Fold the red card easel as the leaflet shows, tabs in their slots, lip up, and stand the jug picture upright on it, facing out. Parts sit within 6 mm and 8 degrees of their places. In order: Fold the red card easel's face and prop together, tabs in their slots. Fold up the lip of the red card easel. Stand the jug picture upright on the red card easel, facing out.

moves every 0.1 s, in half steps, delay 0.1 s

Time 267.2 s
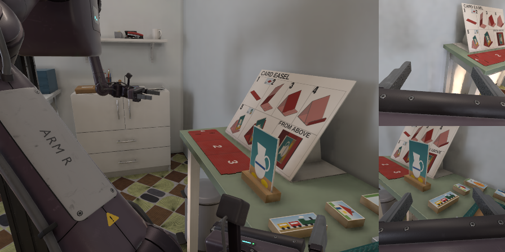C518 R537564329559507581580479443106e444499310 L458556547597509479478502402110e376477550

R469486572559524567492 L559500429513520515485
R468484578566524570500 L564500424513522515500
R469484576570524570492e421508510 L565498423513524515492
R469484576574522567500e420520523 L567498424512524517500
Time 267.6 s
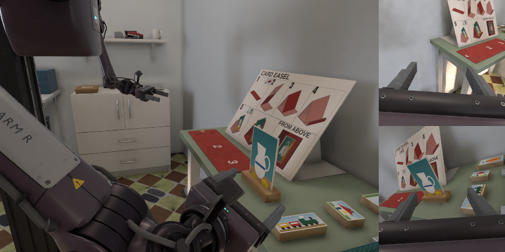C518 R532561344569506572564542436090e428496307 L471556533592520467465507407089e383470553

R468486578575522566491e422526533 L565498423512524517492
R468486578576522562500 L564498424513524515500
R467484577580524559492 L564498424513524515491
R467484575584522557500 L564498424511524514500
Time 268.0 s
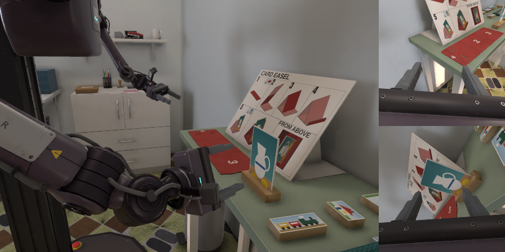C518 R525558361579505562518594470073e410502314 L487556515582534453447511416073e386469554

R469484576585522553492 L564496424511526514492
R469486576586522551500 L566496425511526514500
R469486576588522548492 L566496425512526512494
R467486577590520544500 L562498424509526513500
